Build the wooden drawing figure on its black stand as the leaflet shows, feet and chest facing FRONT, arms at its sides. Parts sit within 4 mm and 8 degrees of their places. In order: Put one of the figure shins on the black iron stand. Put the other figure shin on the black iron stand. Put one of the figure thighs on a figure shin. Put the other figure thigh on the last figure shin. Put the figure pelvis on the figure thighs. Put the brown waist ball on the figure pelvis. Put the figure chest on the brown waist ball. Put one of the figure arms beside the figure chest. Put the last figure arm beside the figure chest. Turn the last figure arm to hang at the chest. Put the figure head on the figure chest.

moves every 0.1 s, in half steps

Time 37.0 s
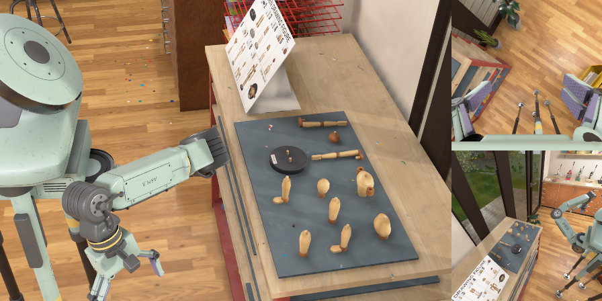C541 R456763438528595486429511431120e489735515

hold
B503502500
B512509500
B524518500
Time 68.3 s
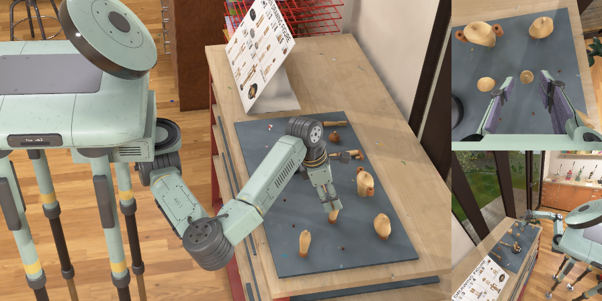C541 R572800542538593500500500400049e492773480

R520548500
R518542500
R512530500
R504514500
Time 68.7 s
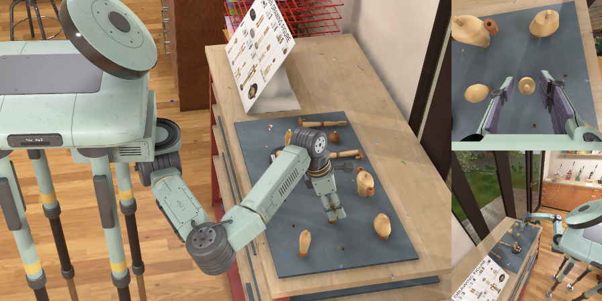C541 R576807543538593500500500400049e493777480

hold
hold
R500500500500500500466
hold
hold
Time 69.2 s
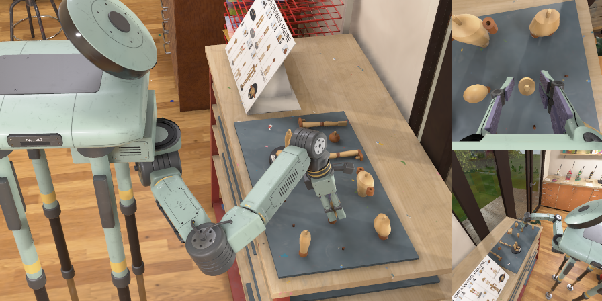C541 R575808543538593500500500400045e493778480

hold
hold
hold
hold
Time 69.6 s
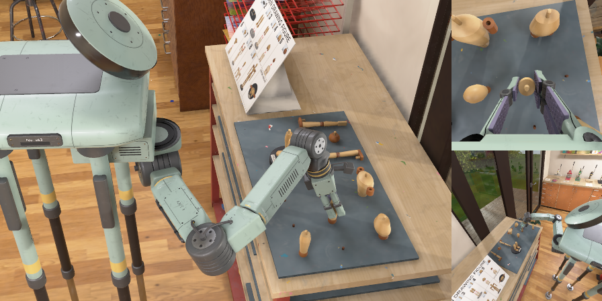C541 R575808543538593500500500400026e493778480

hold
hold
hold
R500486500
R500472502
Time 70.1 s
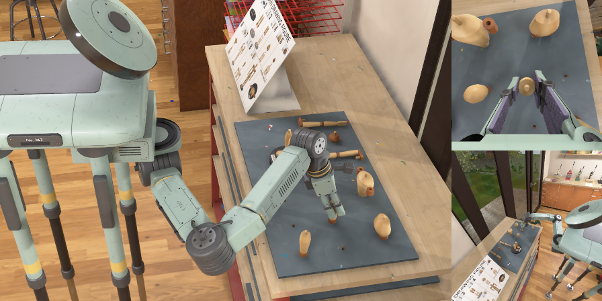C541 R575807543538593500500500400026e493777480

R496456512
R490446526
R479440552
R471438574
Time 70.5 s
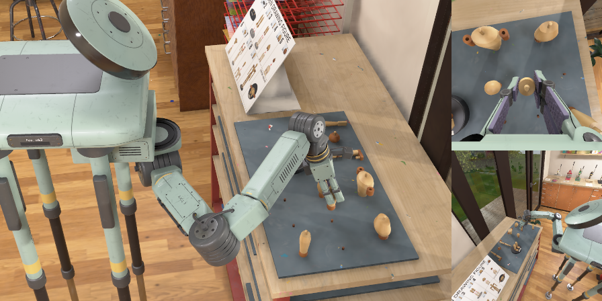C541 R573796548538593500500500400026e496770482

R465440589e543450537
R462446593
R460452595
R460454595
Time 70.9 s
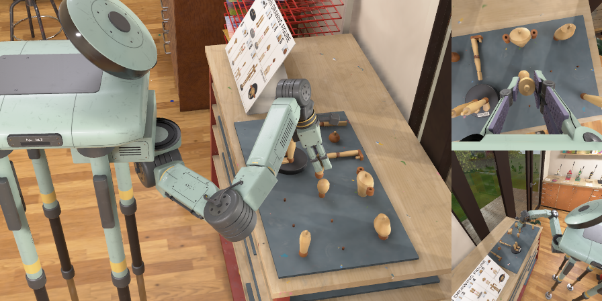C541 R565784567538593500500500400026e505758491

R460458599
R460460599
R460464603
R460470601e537452573
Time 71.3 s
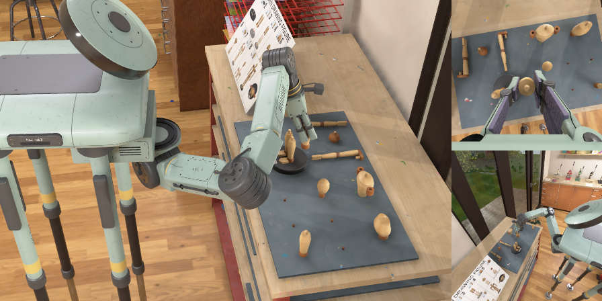C541 R557776588538593500499500400026e513746505

R462478593e533460571
R467488583e539480567
R475502560e541506553
R483516540e533516535
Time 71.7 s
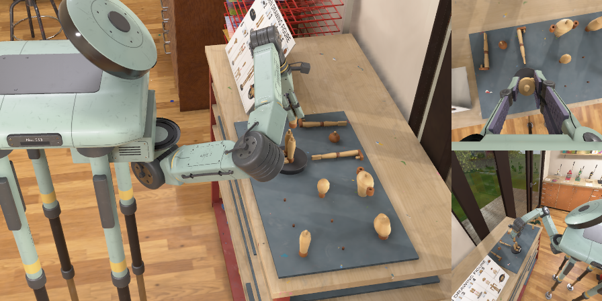C541 R550773606538593500500500400026e521741519

R494526520
R498524508
R500516500
hold
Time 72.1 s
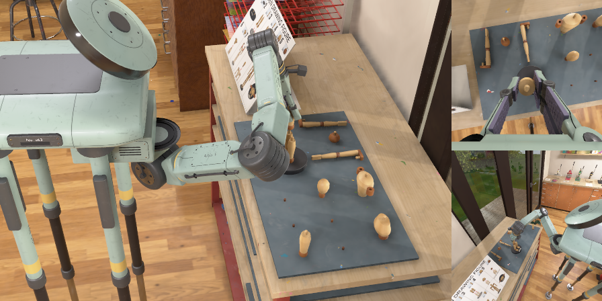C541 R549778608538593500500500400026e524743520

hold
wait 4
R498500500
R498502500502500500500
R498504500
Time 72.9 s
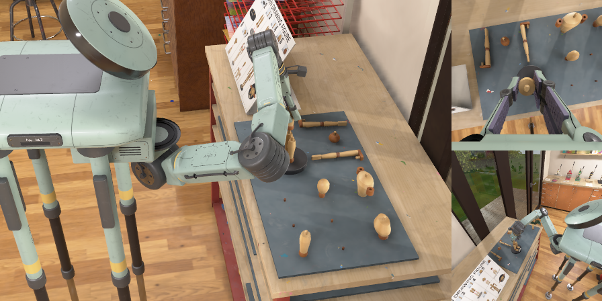C541 R549778608538593501500501400026e523743520

R500508500
R500510500
R500512500
R500512500
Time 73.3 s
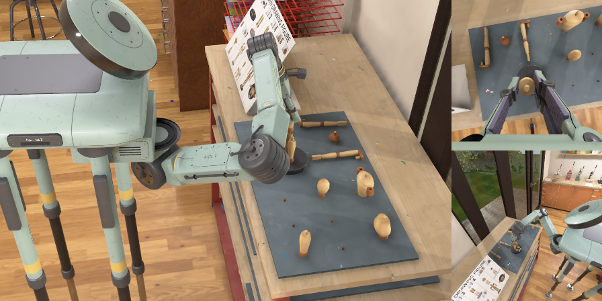C541 R549780608538593501500501400026e524744520

R500512500
R500510502
R500508502
R500504500
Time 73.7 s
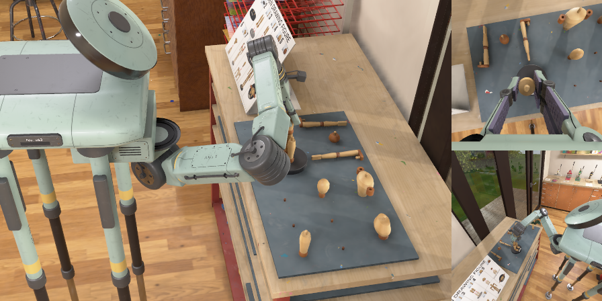C541 R549782608538593501500501400026e524745519

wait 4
R500500500500500500514
hold
hold
hold
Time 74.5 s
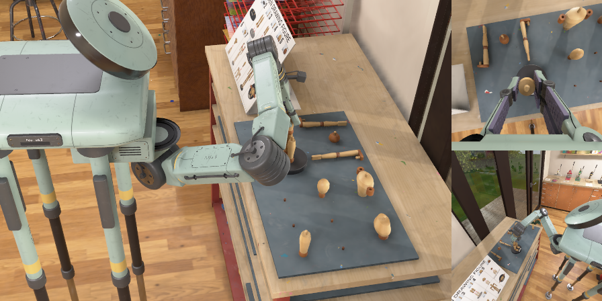C541 R549782608538593501500501400026e524745519

hold
hold
hold
hold
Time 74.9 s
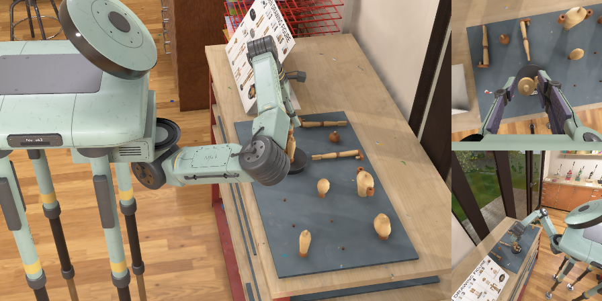C541 R549782608538593501500501400040e524745519

R498494500
R492484500
R486466500
R478450500500502502500
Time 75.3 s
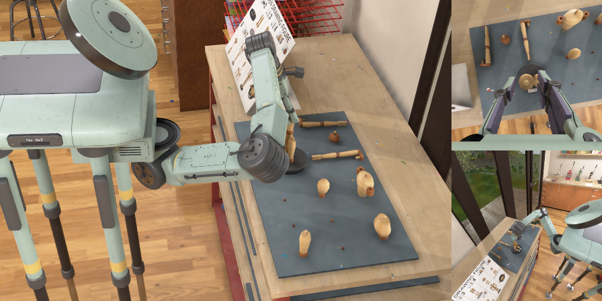C541 R547777608538593501500501400040e523743520

R472446490500508502500
R466454475500514502500
R469468451500522504503
R477486428502528506500e471504454
